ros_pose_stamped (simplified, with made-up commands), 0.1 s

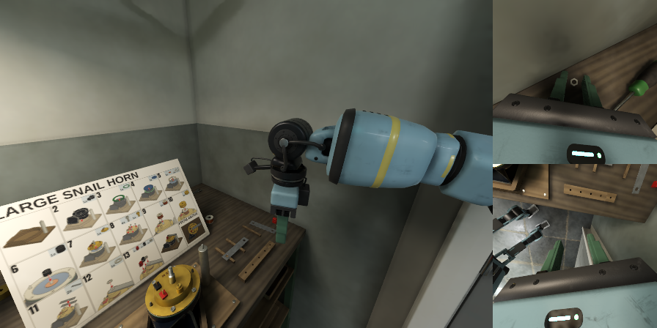R 542 -82 191, 0 1 -100, 96 -29 0, 46. L 675 622 16, 70 14 -70, 19 -98 -1, 28. Base. Camera 219 0 466, 94 0 -34, 0 -100 0
right_pose: {position: {x: 0.5424, y: -0.0819, z: 0.1914}, orientation: {x: -0.802, y: -0.597, z: -0.005, w: 0.002}}
right_gripper: {position: 0.0459}
left_pose: {position: {x: 0.6752, y: 0.6222, z: 0.0156}, orientation: {x: -0.918, y: -0.086, z: -0.385, w: 0.040}}
left_gripper: {position: 0.0283}
base: {forward: 0.0000, left: 0.0000, turn_left: 0.000}

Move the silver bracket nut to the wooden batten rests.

right_pose: {position: {x: 0.5428, y: -0.0817, z: 0.1911}, orientation: {x: -0.802, y: -0.597, z: -0.004, w: 0.002}}
left_pose: {position: {x: 0.6744, y: 0.6213, z: 0.0117}, orientation: {x: -0.920, y: -0.085, z: -0.381, w: 0.040}}
left_gripper: {position: 0.0285}
base: {forward: 0.0000, left: -0.0001, turn_left: 0.000}
